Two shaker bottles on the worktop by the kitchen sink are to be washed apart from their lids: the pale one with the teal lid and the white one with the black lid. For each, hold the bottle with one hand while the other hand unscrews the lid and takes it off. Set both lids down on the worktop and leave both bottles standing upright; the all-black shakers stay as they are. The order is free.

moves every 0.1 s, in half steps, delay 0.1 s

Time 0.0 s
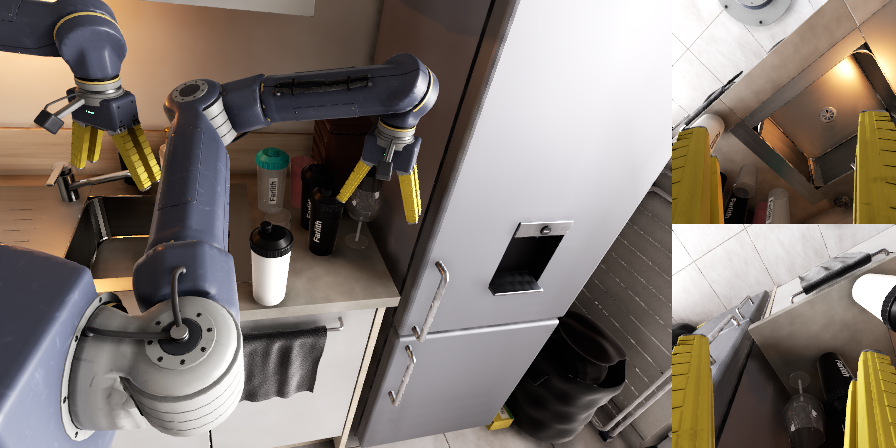C537 R536611415500600500406500534110e454576419 L417606411500600500406500534110e331550403

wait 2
R504500496500502500500
R510502488497504499500
R516502478495508498500
R521502471491510496500
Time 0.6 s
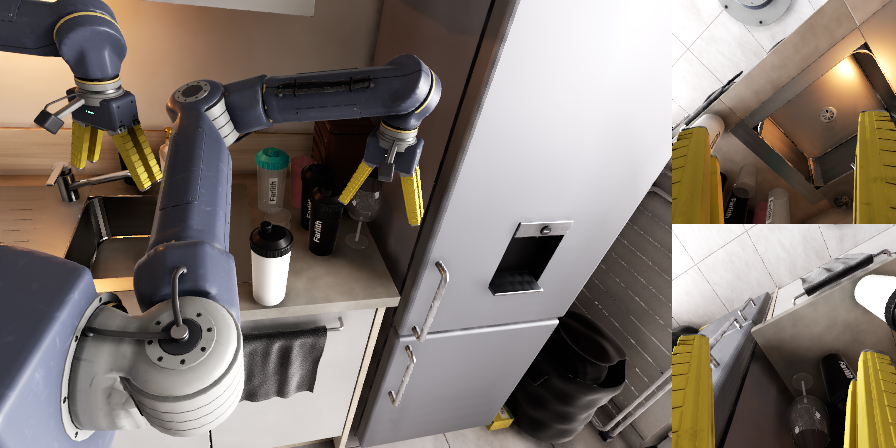C537 R538611413501600498407501537110e455577419 L417606411500600500406500534110e331550403

R526502462488512495500
R530502453487516496500
R535500446485518497500
R540498437483520493500
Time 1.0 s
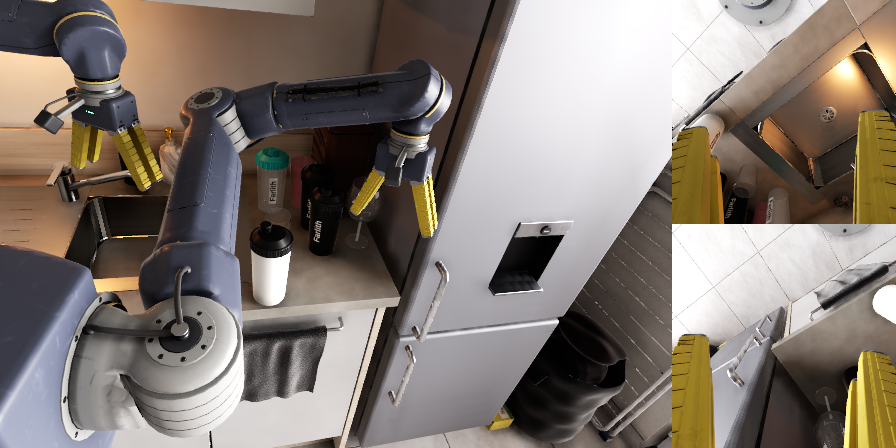C537 R545611403503599489412508547110e462580421 L416606411500600500406500534110e331550403

R540496428480524492500
R537492418478526491500e554536509
R538488411475530490500e560540508
R535484406473532491500e565542505
